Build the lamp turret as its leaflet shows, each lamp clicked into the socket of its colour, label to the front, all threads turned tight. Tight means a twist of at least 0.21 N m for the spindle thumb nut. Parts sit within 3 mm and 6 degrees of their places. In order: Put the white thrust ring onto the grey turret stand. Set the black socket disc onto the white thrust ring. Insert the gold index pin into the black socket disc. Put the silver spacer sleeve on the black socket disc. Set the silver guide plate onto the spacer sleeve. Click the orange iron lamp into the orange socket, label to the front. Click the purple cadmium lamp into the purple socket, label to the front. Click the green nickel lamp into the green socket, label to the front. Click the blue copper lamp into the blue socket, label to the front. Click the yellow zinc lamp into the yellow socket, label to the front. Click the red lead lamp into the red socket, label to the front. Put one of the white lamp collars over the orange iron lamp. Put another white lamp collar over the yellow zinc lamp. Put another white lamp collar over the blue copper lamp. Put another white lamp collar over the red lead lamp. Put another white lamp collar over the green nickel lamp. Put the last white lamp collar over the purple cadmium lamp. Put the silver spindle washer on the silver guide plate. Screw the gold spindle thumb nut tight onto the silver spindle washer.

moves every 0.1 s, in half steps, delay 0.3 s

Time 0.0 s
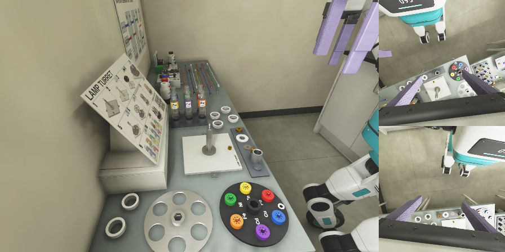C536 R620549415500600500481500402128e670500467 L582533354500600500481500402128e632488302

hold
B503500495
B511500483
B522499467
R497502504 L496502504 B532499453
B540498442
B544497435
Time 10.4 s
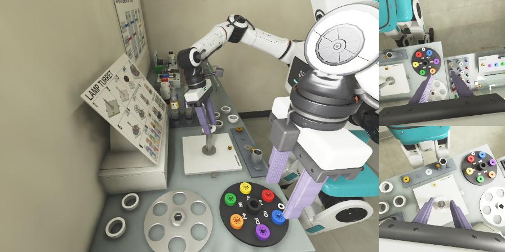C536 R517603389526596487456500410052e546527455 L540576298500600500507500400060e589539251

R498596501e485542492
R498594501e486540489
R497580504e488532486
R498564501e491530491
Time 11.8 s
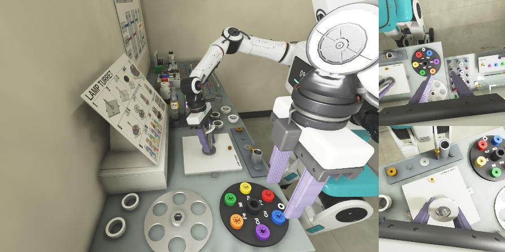C536 R517626389525596486456499410051e543537455 L540576298499600500507500400060e589539251

R500508500
hold
L500500500
R500496500
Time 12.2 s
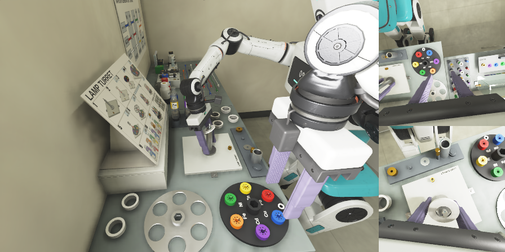C536 R517628389526596487456500410068e543538454 L539576298500600500507500400060e589539251

R500484500
R500470500
R496458502
R493452504499500503500
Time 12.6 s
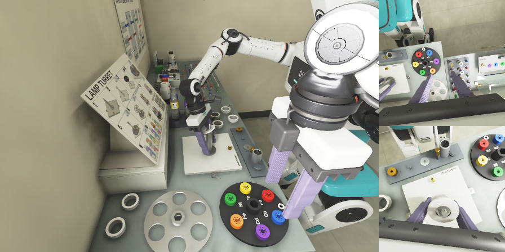C536 R517627389527596488456500410068e543538454 L539576298500600500507500400060e589539251

R491448504
R491446504
R491450504501502502500
R493458504
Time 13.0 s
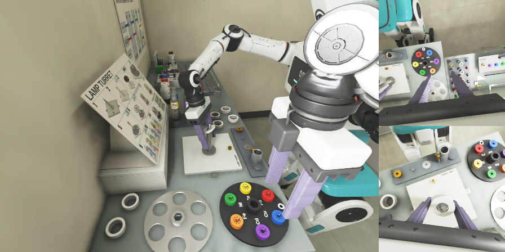C536 R516617390525596487456499410068e544533456 L539576298500600500507500400060e589539251

R495472503501500502500
R496486502e505488497
R498494501e504490498
R498496501
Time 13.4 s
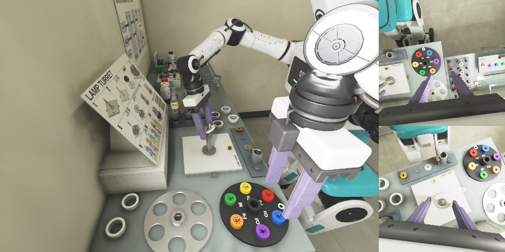C536 R514607391524596487456499410068e546529456 L539576298500600500507500400060e589539251

hold
hold
hold
R500498500
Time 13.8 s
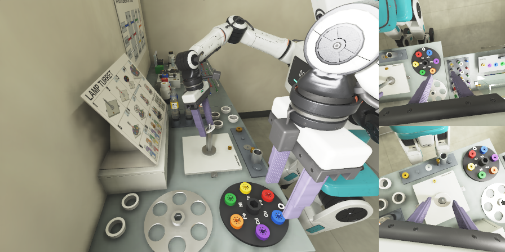C536 R514605391524596487456499410068e546527456 L539576298500600500507500400060e589539251

R498496501499500498460
R498498501499500498460
R500500500502500499460
hold
R500500500500500500460
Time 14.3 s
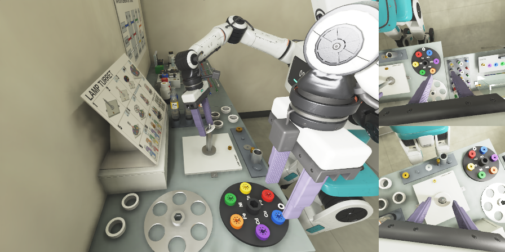C536 R514605391524596487456499410068e546528456 L539576298500600500507500400060e589539251

R500502500500500500490
R500500500500500500490
R500490500500500500490
R500480500
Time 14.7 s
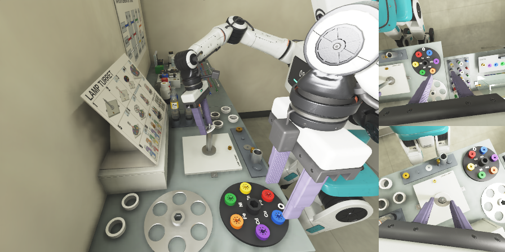C536 R514605391525596488456500410051e546528455 L539576298500600500507500400060e589539251

R500476500501500502500
R500478500502500504500
R500486500506500513500
R500492500512500523500
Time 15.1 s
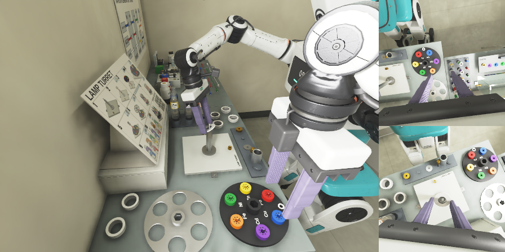C536 R514602391524596488456500410051e547526455 L539576298500600500507500400060e589539251

R500496500515498530500
R500496500516500532500
R500498500516500532500e530448480
R500498500517500534500
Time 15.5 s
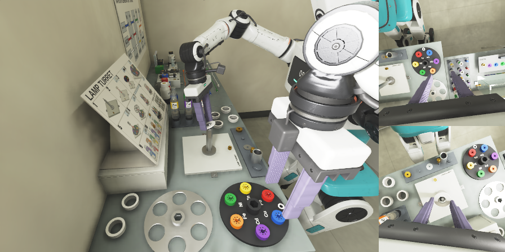C536 R514599391512599494456500410051e550519455 L539576298500600500507500400060e589539251

R500500500516500532500
R500502500512500528500
R500502500509500518500
R500500500504500509500
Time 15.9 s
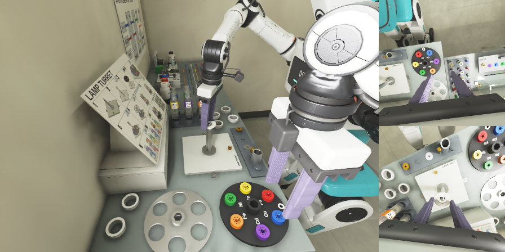C536 R514599391486599507456500410051e557508449 L539576298500600500507500400060e589539251

R500500500502500504500
R498500501501500502500
hold
hold
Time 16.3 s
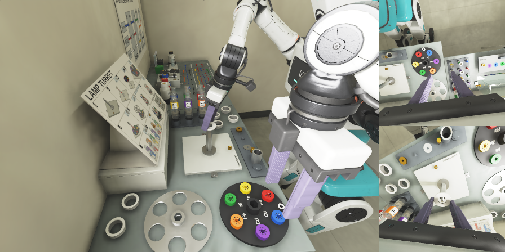C536 R514599391475596512456500410051e559505446 L539576298500600500507500400060e589539251

hold
R502504499
R504508498
R502510499
R500510500
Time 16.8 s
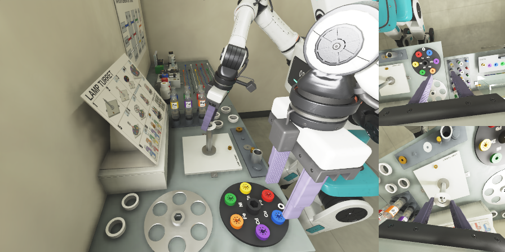C536 R514599391474596513456500410051e559505446 L539576298500600500507500400060e589539251

R500510500
R502512499
R502514499
R500514500
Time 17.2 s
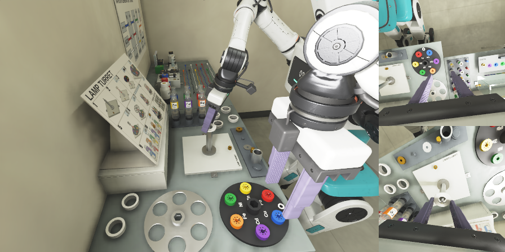C536 R514602391474596513456500410051e558506445 L539576298500600500507500400060e589539251

R500516500
R500518500
R500512500
hold
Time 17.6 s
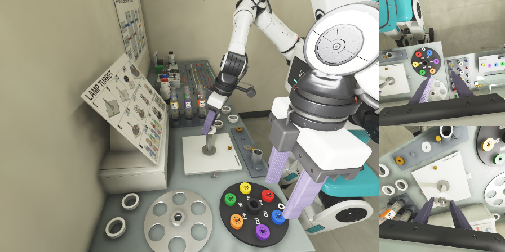C536 R514605391474596513456500410051e557507445 L539576298500600500507500400060e589539251

hold
R500518500
R498536501
R498550501e489516483
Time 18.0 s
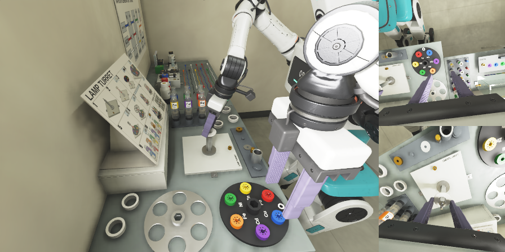C536 R514606391474596513456500410051e557508444 L539576298500600500507500400060e589539251

R500554500
R500556500
R500554500502500499500
R500546500
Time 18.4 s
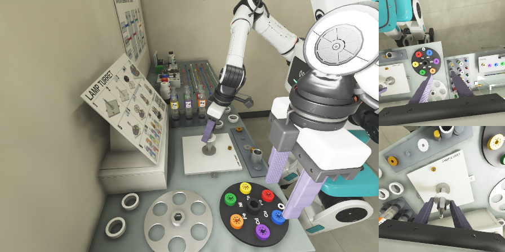C536 R514616391474596513456500410051e554511441 L539576298500600500507500400060e589539251

R500536500
R500526500
R500518500
R500510500
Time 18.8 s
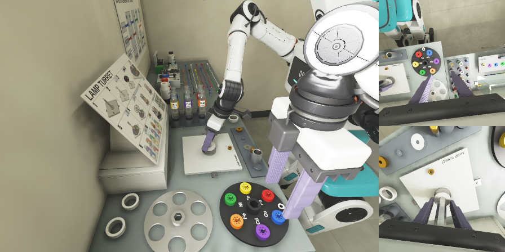C536 R514627391475596514456501410051e551517438 L539576298500600500507500400060e589539251

hold
hold
R500502500500500500513
hold
hold
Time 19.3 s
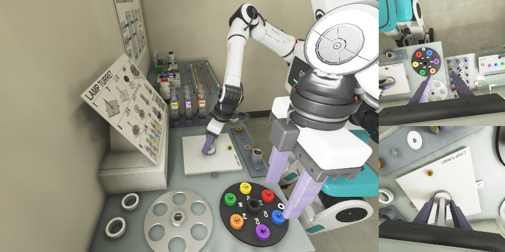C536 R514629391474596513456501410051e550518438 L539576298500600500507500400060e589539251

hold
R498498501 L499502503500500500503
R500480500 L503510514
R500456500 L505526529
R500428500e521464519 L506554544
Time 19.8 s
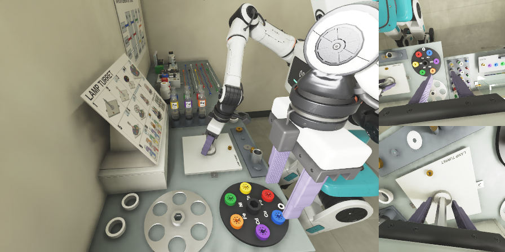C536 R514629391474596513456501410064e550518438 L539576298500600500507500400060e589539251

R500408500e528456524 L505578554
R500398500e530456525 L506590557
R502398504499500498496e530462528 L506594557
R504404518498496496500 L507594555
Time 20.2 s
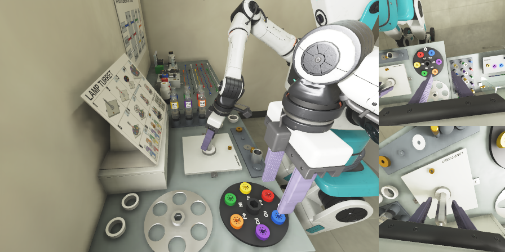C536 R514617391474596513456500410064e555511442 L540585306500600500507500400060e587539251

R506416539499490494500 L506594553e458506514
R510436564498484492500 L505584545
R514452585497482490500 L504568534
R516464595496482488500e534504604 L502544521
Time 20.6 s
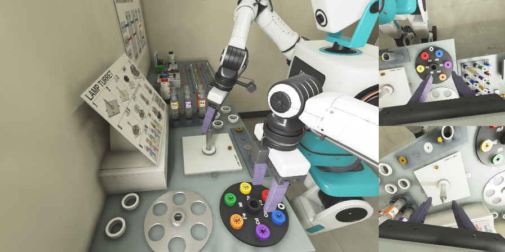C536 R515595393475596511458500409064e561503452 L542605318500600500507500400063e579538254

R517468597497482490500e539508599 L501524511
R518472598499484489500e540516594 L501512502
R516476599499484489500e541522587 L500506500500498500500
R516478599499482489500e542528580
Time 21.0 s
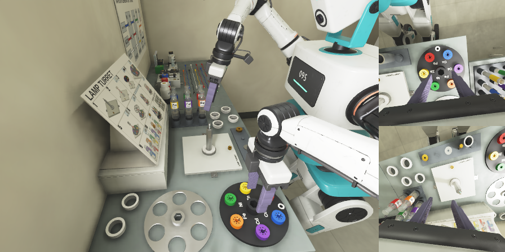C536 R518585412481598506471500404060e569504475 L542618324500600500507500400063e573539257

R517480601499482489500e543530572 L500498500500500500500
R517482601499482489500e543532563 L500498500
R515482602501482488500e541532555
R515484602502482490500e538534548
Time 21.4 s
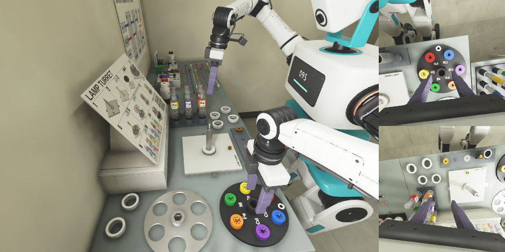C536 R521579434487599501485500401060e579510493 L543620324500600500507500400063e573539257

R516488599502482490500e536530540
R514494587502486490500
R509498567503488492500
R505502542
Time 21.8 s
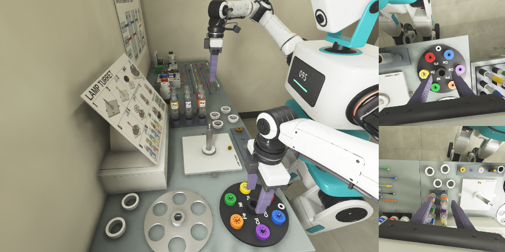C536 R525576457495600499499499400060e588517505 L543619324500600500507500400063e573539257

R504504521502498499500
R502504508502498499500
R499504503
R498502501
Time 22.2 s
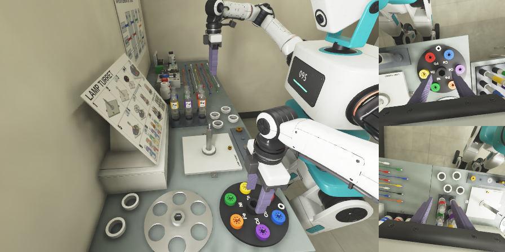C536 R527575469499600499506499400060e591521509 L543619324500600500507500400063e573539257

hold
hold
L500518500
L500536500e491522500
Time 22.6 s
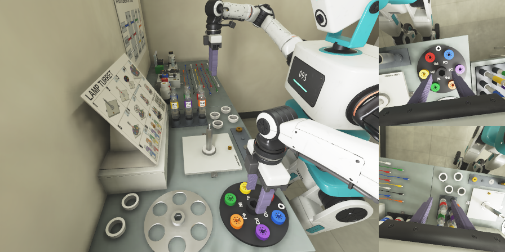C536 R527576470500600500507500400060e591521509 L543619324500600500507500400063e573539257

L502546499e489528501
L503546501
L501536502
L500522500
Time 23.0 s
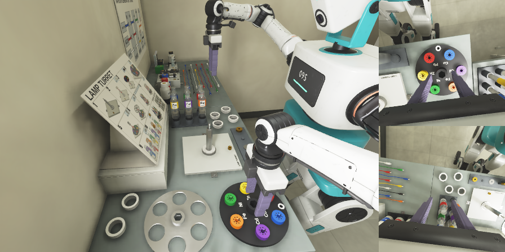C536 R527576470500600500507500400060e591521508 L543626324500600500507500400063e572543257

L499510498
L500504500
hold
L500500500500500500460
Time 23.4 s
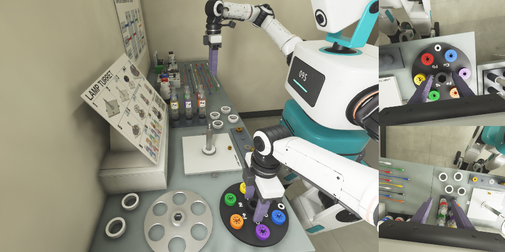C536 R527576470500600500507500400060e591521508 L543632324500600500507500400063e570544257

L500498500500500500460
L500498500500500500460
L500500500
L500500500500500500460
L500500500500500500461
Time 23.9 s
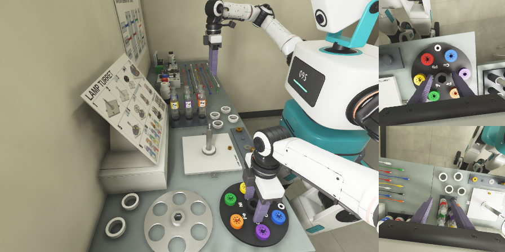C536 R527576470500600500507500400060e591521508 L543632324500600500507500400057e570544257

L500498500
L500480500
L497458504
L493430517
L488408530
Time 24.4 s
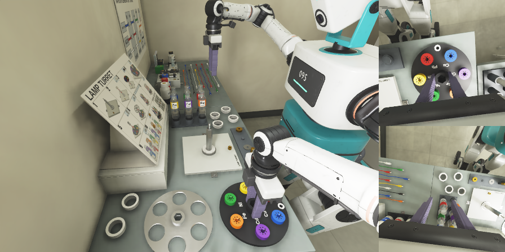C536 R527576470500600500507500400060e591521508 L543631324500600500507500400039e571544257

L482406545
L475416557
L470426569
L469434576
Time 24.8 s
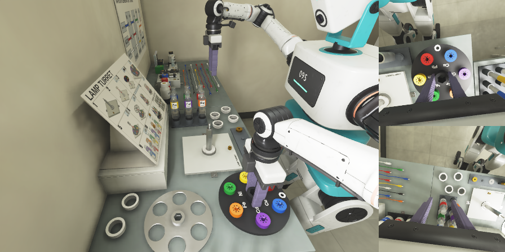C536 R527576470500600500507500400060e591521508 L541615329500600500507500400039e567537261

L467442581e451450572
L466446584e455454576
L463452588e458462581
L462460589e462470584
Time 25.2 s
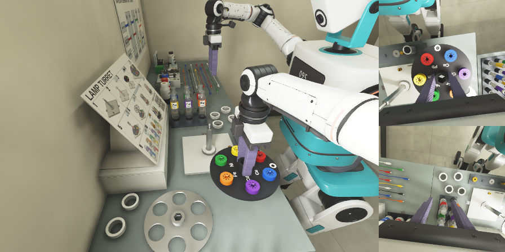C536 R527576470500600500507500400060e591521508 L535600344501600499507499400039e555525275

L463466590e465476587
L463470592e468482588
L462476593e471490590
L461486591e476496590
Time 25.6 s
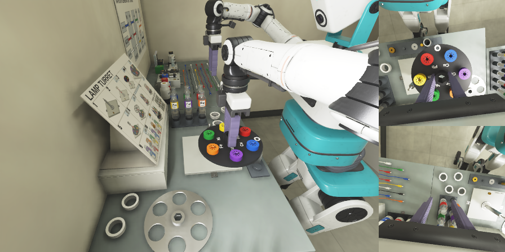C536 R527576470500600500507500400060e591521508 L527591364501600499507499400039e546518295

L467500577e480504577
L475510557e486508556
L486514530e492510529
L494512510e496506511
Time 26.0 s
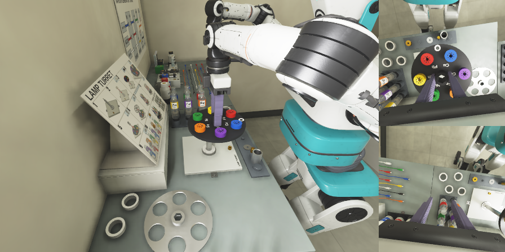C536 R527576470500600500507500400060e591521508 L518587384501600499507499400039e541518315

L498506501e498502501
L500500500e499500498
L500498500
hold
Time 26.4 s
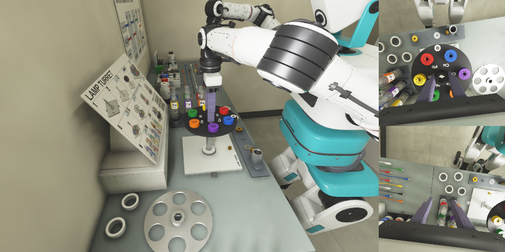C536 R527576470500600500507500400060e591521508 L516590390500600500507500400039e539519319

hold
L500514500
L500532500
L499532498
L499524498
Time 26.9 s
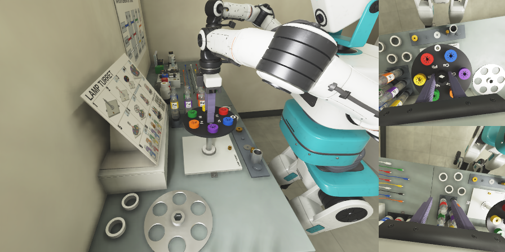C536 R527576470500600500507500400060e591521509 L516591390500600500507500400039e539520319

L502520499
L502518499
L500526500
L500540500
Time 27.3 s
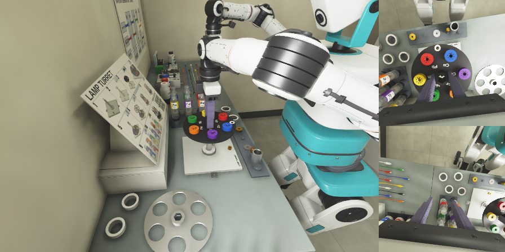C536 R527576470500600500507500400060e591521509 L516599390500600500507500400039e537523319

L500554500e492518506
L500562500e492522506
L500564500e489528505
R500500500 L500562500e488528508
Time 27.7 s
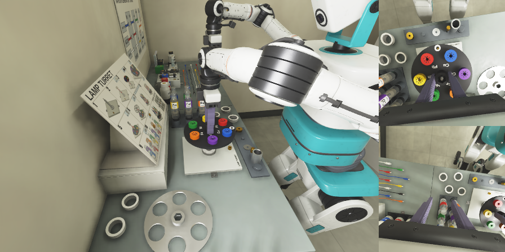C536 R527576470500600500507500400060e591521509 L516606390500600500507500400039e536527319

L500548500
L500532500
L500520500
L500514500
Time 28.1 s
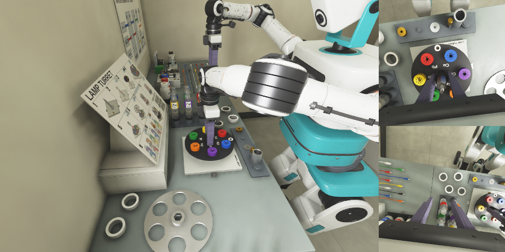C536 R527576470500600500507500400060e591521509 L516621390500600500507500400039e534533321

hold
L500500500
hold
hold
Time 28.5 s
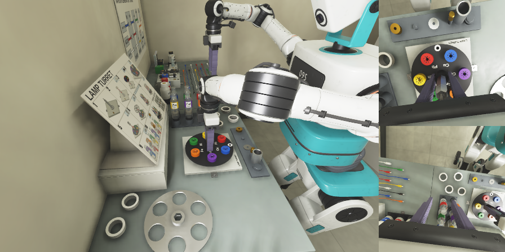C536 R527576470500600500507500400060e591521509 L516626390500600500507500400039e533534321

L500496500
hold
hold
hold
L500500500500500500517
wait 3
L500492500
L500474500
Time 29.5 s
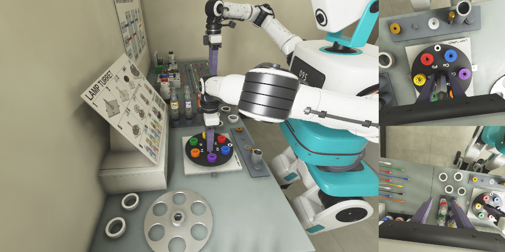C536 R527576470500600500507500400060e591521509 L516625390500600500507500400056e533534321

L501448502
L503420501
L500400500500502500500
L500394500500508500500
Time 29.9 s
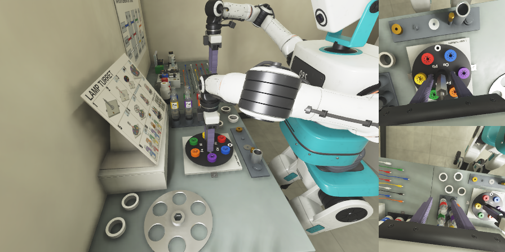C536 R527576470500600500507500400060e591521509 L516621390500600500507500400056e534532320

L510404497500518500475e520456495
L534430492499536498500
L555462486499550498500
L568496484500556500500
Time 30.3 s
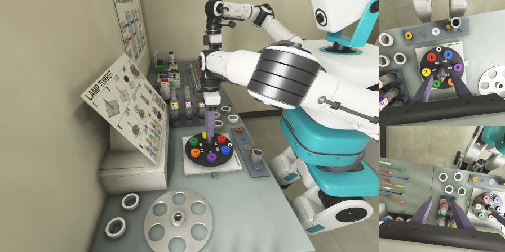C536 R527576470500600500507500400060e591521509 L516600390500600500503500400056e538522318

L574520483500556500500
L574534483499556498500
L572540484499556498500e497512486
L568544484499556498500e497512490
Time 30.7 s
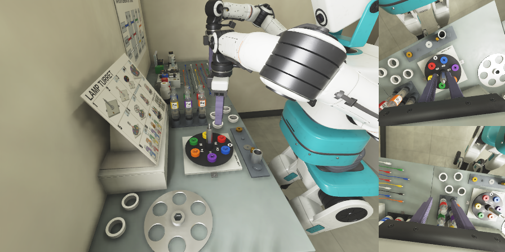C536 R527576470500600500507500400060e591521509 L529594387499600500465500406031e539521312

L566546485499556498500
L563550487500556500500
L558550487500552500500
L548544489499544498500
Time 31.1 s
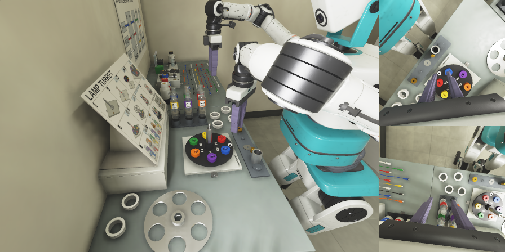C536 R527576470500600500507500400060e591521509 L544603383500600500429500429031e538524309

L534536492499534498500
L518524496499520498500
L508512498500510500500
L504506500500506500500
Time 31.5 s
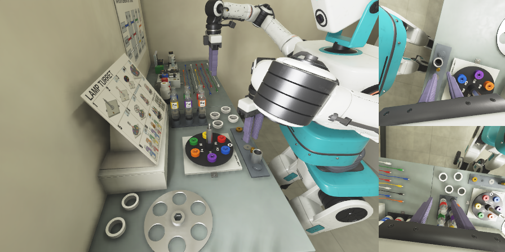C536 R527576470500600500507500400060e591521509 L556613381500600500408500460031e536530310

L502504499
L500502500
hold
hold
